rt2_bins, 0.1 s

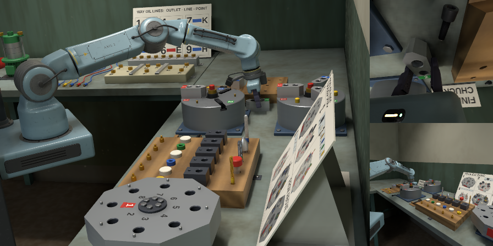R 788 -115 24, 14 -10 -98, 58 82 0, 35. Base. Camera -165 -1643 622, 37 86 -35, 90 -43 -9

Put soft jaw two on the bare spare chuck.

0 128 128 133 128 128 128 255 128 128 128
